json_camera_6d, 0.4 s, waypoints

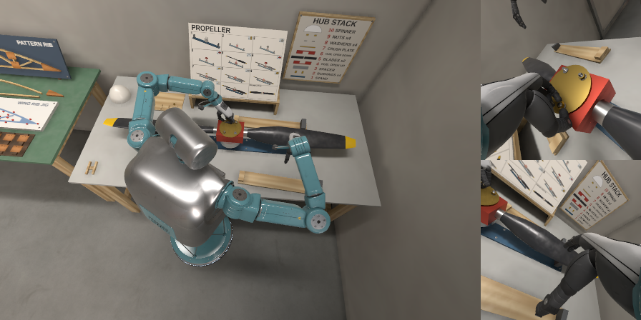R 230 -50 1067, -4 47 88, 31 -83 46, 96, tips 15 -22 118, 21 115 118, 4 117 120. L -82 -215 1283, -5 46 89, -93 -36 13, 8, tips 17 -31 106, 18 -63 107, 6 -44 73. Base. Camera 1199, 4 -47 -88
{"right": {"position": [0.230, -0.050, 1.067], "rotation": [-0.949, -0.296, 0.111, 0.313, -0.831, 0.460], "gripper": 0.096, "thumb": [0.015, -0.022, 0.118], "index": [0.021, 0.115, 0.118], "middle": [0.004, 0.117, 0.120]}, "left": {"position": [-0.082, -0.215, 1.283], "rotation": [-0.376, 0.812, -0.446, -0.925, -0.357, 0.130], "gripper": 0.008, "thumb": [0.017, -0.031, 0.106], "index": [0.018, -0.063, 0.107], "middle": [0.006, -0.044, 0.073]}, "base": [0.000, 0.000, 0.000]}

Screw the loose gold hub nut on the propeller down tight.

{"right": {"position": [0.230, -0.050, 1.067], "rotation": [-0.949, -0.296, 0.111, 0.313, -0.831, 0.459], "gripper": 0.096, "thumb": [0.015, -0.023, 0.118], "index": [0.021, 0.115, 0.118], "middle": [0.004, 0.117, 0.120]}, "left": {"position": [-0.084, -0.215, 1.282], "rotation": [0.237, 0.865, -0.442, -0.970, 0.185, -0.158], "gripper": 0.007, "thumb": [0.017, -0.031, 0.106], "index": [0.018, -0.063, 0.107], "middle": [0.006, -0.044, 0.074]}, "base": [0.000, 0.000, 0.000]}
